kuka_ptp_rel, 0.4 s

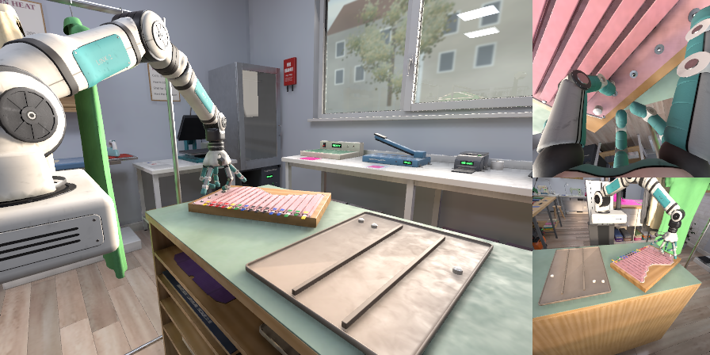R joints -36 53 70 0 57 -70, 600 394 50, 0 -1 -100, -27 96 -1, 31, tips 0 -27 138, 113 -37 129, 13 17 132, -13 18 133, -112 -37 129. Torso joints 706. Base. Camera 108 -492 299, 62 75 -21, 77 -64 -2

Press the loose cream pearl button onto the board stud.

PTP_REL {A1 0.30, A2 -0.49, A3 0.23, A4 0.56, A5 0.38, A6 -6.80}
GRIP(27.6)
SET_thumb({thumb_x 0.0, thumb_y 5.7, thumb_z -5.6})
